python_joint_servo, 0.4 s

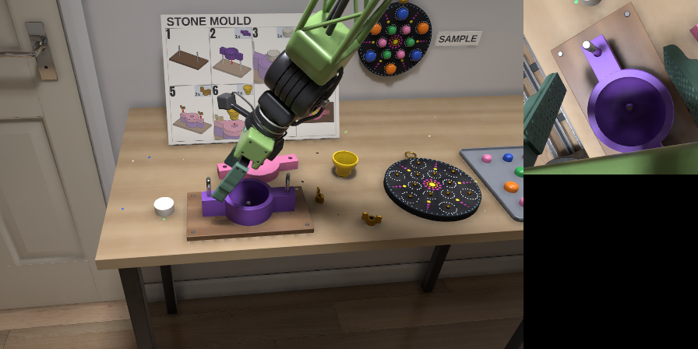R joints -2 29 122 76 21 66, 785 115 92, 36 37 -86, 71 -70 0, 94. Torso joints 569. Base. Camera 216 464 605, 63 -48 -60, -59 -81 3
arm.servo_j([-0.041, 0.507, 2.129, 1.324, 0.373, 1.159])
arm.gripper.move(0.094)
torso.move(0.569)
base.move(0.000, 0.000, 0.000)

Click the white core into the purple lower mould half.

arm.servo_j([-0.102, 0.539, 2.013, 0.753, 0.400, 1.711])
arm.gripper.move(0.055)
